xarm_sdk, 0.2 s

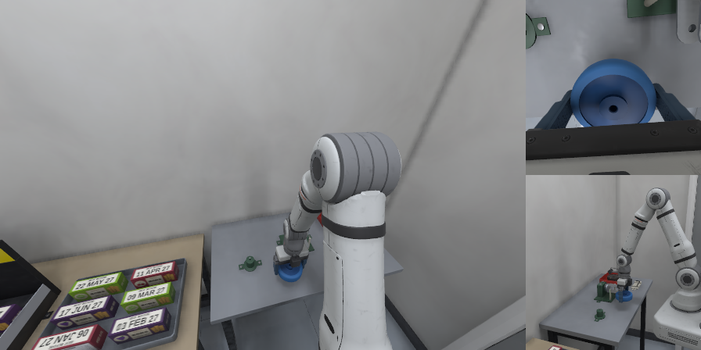R 412 26 72, 0 1 -100, 19 -98 -1, 100. Camera 14 146 744, 86 -3 -52, -4 -100 0
arm.set_servo_cartesian([411.8, 25.6, 71.8, -179.3, -0.3, 11.2])
arm.set_gripper_position(771)

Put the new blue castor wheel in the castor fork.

arm.set_servo_cartesian([396.7, -30.0, 66.6, -179.8, -0.1, 11.1])
arm.set_gripper_position(694)
